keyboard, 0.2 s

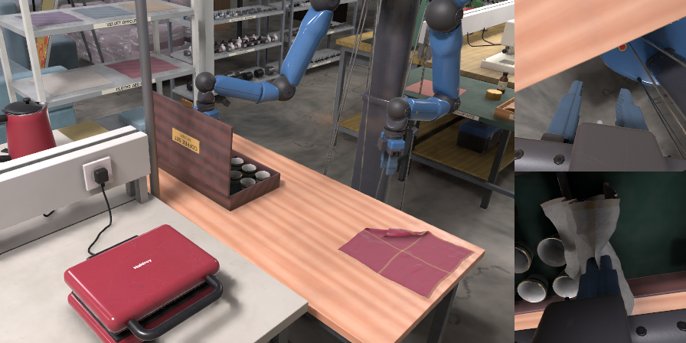R -167 784 1679, -1 100 -1, -71 0 71, 3. L 487 795 1508, 0 100 0, -17 1 99, 40. Base. Camera 927, 2 48 88, 100 -3 0

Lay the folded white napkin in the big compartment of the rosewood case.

R> a13 f18 w12 x3
